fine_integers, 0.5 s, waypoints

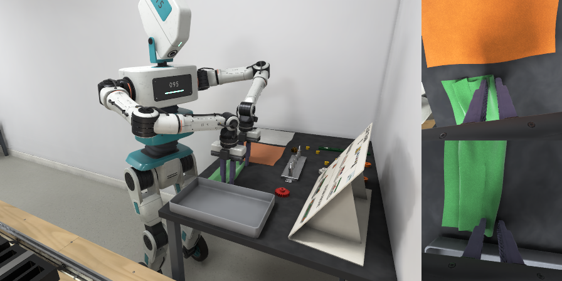R 454 11 15, -3 -1 -100, 94 33 -3, 24. L 378 205 14, -3 -1 -100, 94 33 -3, 17. Base. Camera 1081 -645 538, -69 63 -35, 68 73 -3
45438,1141,1485,-18073,-25520,395,2386,37795,20460,1417,-18021,-25480,340,1698,0,0,0

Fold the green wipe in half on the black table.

45536,1149,1346,-18089,-25537,372,1486,37855,20541,1349,-18045,-25522,274,537,1,1,2
